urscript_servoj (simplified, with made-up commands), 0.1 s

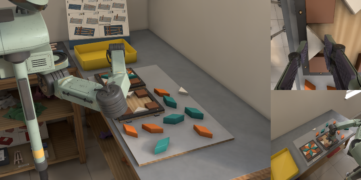R joints 70 95 -74 142 -75 95 -16, 514 11 75, 0 0 -100, 100 0 0, 32. Torso joints 618. Base. Camera 108 -1287 886, 31 81 -49, 93 -36 -1
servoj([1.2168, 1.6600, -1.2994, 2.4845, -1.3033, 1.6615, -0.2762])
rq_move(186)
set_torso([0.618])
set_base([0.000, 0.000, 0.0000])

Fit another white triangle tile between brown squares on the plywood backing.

servoj([1.2191, 1.6539, -1.3139, 2.4910, -1.3211, 1.6544, -0.2726])
rq_move(206)
set_base([0.000, 0.000, 0.0001])
